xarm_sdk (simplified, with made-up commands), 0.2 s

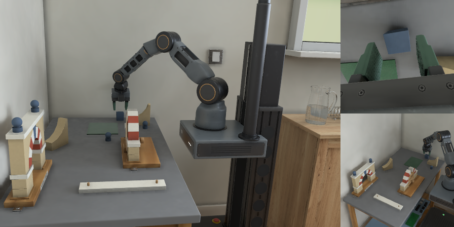R 458 -393 78, 1 -26 -97, -100 -7 0, 54. Base. Camera 504 1375 510, -18 -95 -25, -98 17 5
arm.set_servo_cartesian([458.3, -393.0, 77.9, 179.8, -14.9, -86.0])
arm.set_gripper_position(484)
base.move(0.0, 0.0, 0.0)

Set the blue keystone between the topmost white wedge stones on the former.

arm.set_servo_cartesian([459.0, -396.1, 64.8, 179.9, -14.8, -86.1])
